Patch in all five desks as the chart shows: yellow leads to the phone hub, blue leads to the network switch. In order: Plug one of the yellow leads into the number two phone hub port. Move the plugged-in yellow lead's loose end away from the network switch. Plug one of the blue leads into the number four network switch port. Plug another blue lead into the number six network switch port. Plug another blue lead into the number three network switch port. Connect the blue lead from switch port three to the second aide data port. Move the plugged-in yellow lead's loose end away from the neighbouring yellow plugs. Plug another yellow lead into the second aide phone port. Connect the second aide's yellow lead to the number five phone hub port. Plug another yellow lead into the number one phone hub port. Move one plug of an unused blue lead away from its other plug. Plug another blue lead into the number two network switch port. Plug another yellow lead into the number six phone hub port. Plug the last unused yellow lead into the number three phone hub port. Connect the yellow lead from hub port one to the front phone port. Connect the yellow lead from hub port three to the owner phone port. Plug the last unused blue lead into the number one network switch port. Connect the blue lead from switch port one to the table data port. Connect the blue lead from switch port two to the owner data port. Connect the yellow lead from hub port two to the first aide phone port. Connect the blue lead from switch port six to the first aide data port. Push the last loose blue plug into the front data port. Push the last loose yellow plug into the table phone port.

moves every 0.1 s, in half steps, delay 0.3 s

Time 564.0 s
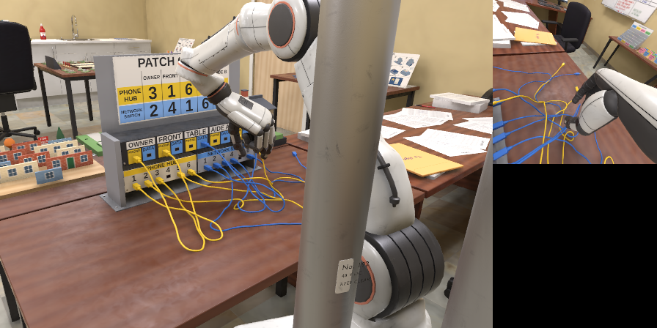C520 R512585501508596527595501470022t521536676i522598678m509562605r486557594l470556585e524500403

R555518470496548499500
R555520470496548501500
R557520471498546501500
R557518471498546501500
R557518469498548501500
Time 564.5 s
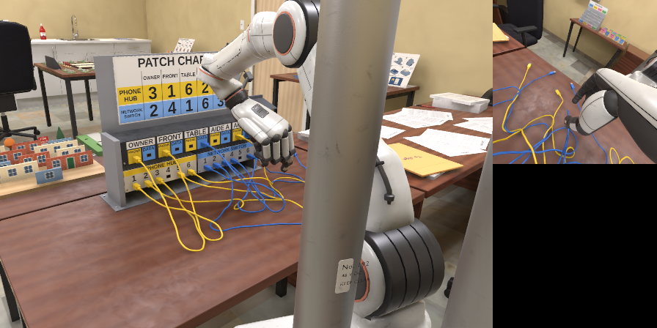C520 R525590494516597520576500435022t521536676i522597678m509562605r486557594l470556585e528503409

R559518469497546503500
R562520466497546503500
R566520465498546501500
R569522463498546501500
R574530459497546503500
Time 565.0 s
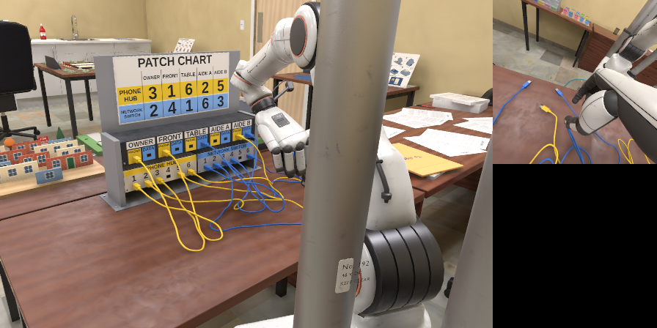C520 R542596484521597509536501407022t521536676i522597678m509562605r486557594l470556585e536503412

R577538457499544504500
R560544467500534502500
R536548478500522502500
R517544490500510500500
R505530495500502500500
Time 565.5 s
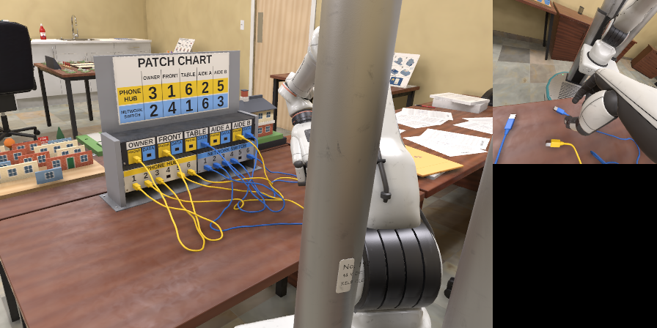C520 R560607474520598500499500400022t521536676i522597678m509562605r486557594l470556585e547503413

R500514498
hold
hold
hold
hold
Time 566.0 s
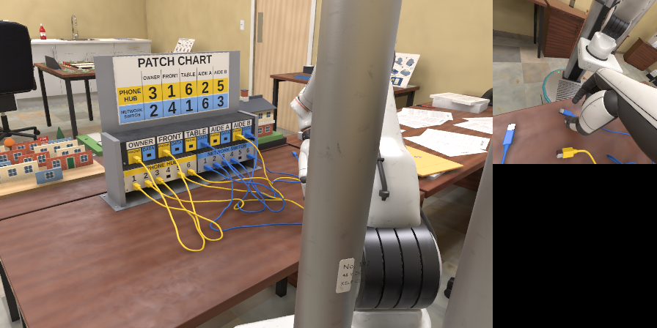C520 R562613473520598499496500400022t521536676i522597678m509562605r486557594l470556585e548505416

R499500498500498500500t500504500i500495499
R499506498500494500500
R499510496500490500500i500496500
R499510496500490500500t500499500i500499500m500500499r500500499l500500499
R501508496500492500500t500501500m500500501r499500500
R500508498t499500500m500500499r500500499
